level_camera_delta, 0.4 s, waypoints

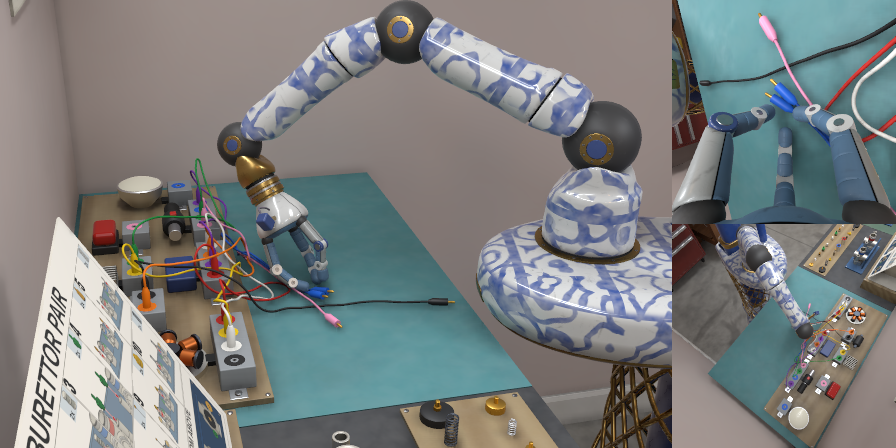R -34 634 1209, 49 80 -35, -65 60 47, 25, tips 0 -20 147, 16 11 147, -18 12 148. Base. Camera 1476, 0 41 91, 100 -1 0

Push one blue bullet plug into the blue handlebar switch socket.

R529486479517494524504t500499500i505502502m500498499 B500500500
